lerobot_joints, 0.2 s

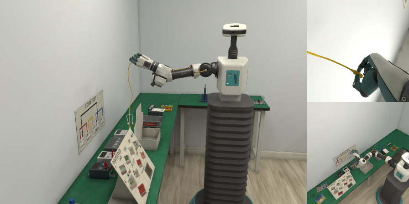R joints 7 80 106 -34 -98 -9, 305 -645 659, -56 -78 28, 82 -48 31, 0, tips 18 35 106, 19 55 108, 7 45 63, -10 43 56, -22 42 51. Torso joints 451. Base. Camera 2020 -213 920, -94 -16 -30, -17 99 -1
{"j1.pos": 7.0, "j2.pos": 79.7, "j3.pos": 105.7, "j4.pos": -34.4, "j5.pos": -97.7, "j6.pos": -9.0, "grip.pos": 0, "thumb_x.pos": 17.6, "thumb_y.pos": 35.3, "thumb_z.pos": 106.0, "index_x.pos": 18.7, "index_y.pos": 55.1, "index_z.pos": 108.0, "middle_x.pos": 6.5, "middle_y.pos": 44.6, "middle_z.pos": 63.2, "ring_x.pos": -10.1, "ring_y.pos": 43.0, "ring_z.pos": 56.1, "little_x.pos": -22.1, "little_y.pos": 41.5, "little_z.pos": 51.3, "t1.pos": 451.0, "forward.pos": 0.0, "left.pos": 0.0, "turn_left.pos": 0.0}

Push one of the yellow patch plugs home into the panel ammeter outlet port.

{"j1.pos": 4.0, "j2.pos": 81.7, "j3.pos": 105.7, "j4.pos": -31.4, "j5.pos": -100.0, "j6.pos": -4.3, "grip.pos": 0, "thumb_x.pos": 19.3, "thumb_y.pos": 49.2, "thumb_z.pos": 99.2, "index_x.pos": 22.6, "index_y.pos": 40.0, "index_z.pos": 96.1, "middle_x.pos": 6.5, "middle_y.pos": 44.6, "middle_z.pos": 63.8, "ring_x.pos": -10.2, "ring_y.pos": 43.2, "ring_z.pos": 55.8, "little_x.pos": -21.9, "little_y.pos": 41.5, "little_z.pos": 51.4, "t1.pos": 450.7, "forward.pos": 0.1, "left.pos": 0.0, "turn_left.pos": 0.0}
